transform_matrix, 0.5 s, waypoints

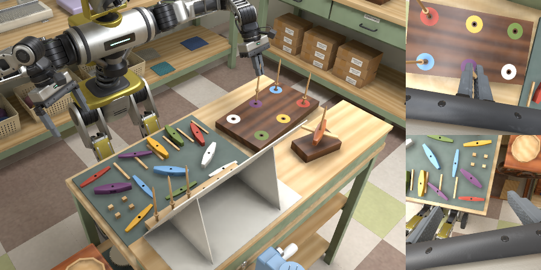R 356 -298 277, 34 16 -93, 42 -91 0, 110. L 403 395 180, 41 2 -91, 4 -100 0, 5. Base. Camera 1229 -530 964, -58 46 -67, 62 78 0
right matrix: 0.841 0.422 0.339 0.356 0.391 -0.907 0.158 -0.298 0.374 0.000 -0.928 0.277; gripper: 0.110
left matrix: 0.911 0.044 0.411 0.403 0.040 -0.999 0.019 0.395 0.411 -0.001 -0.912 0.180; gripper: 0.005
base: 0.000 0.000 0.000

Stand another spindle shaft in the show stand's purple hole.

right matrix: 0.850 0.369 0.377 0.394 0.340 -0.930 0.143 -0.286 0.403 0.006 -0.915 0.270; gripper: 0.076
left matrix: 0.911 0.045 0.410 0.403 0.040 -0.999 0.019 0.395 0.411 -0.001 -0.912 0.169; gripper: 0.000
